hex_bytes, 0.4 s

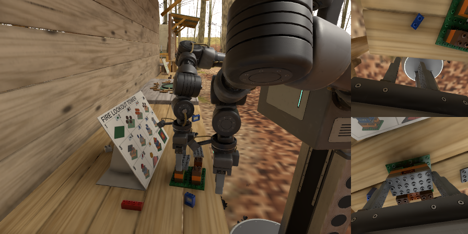R 27 401 632, 1 100 0, 19 0 98, 95. L 135 383 473, 0 100 0, 19 0 98, 41. Base. Camera 1237, 0 34 94, 100 -1 0

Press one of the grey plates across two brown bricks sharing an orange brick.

800800800800800800006800800800800800800B20800800800
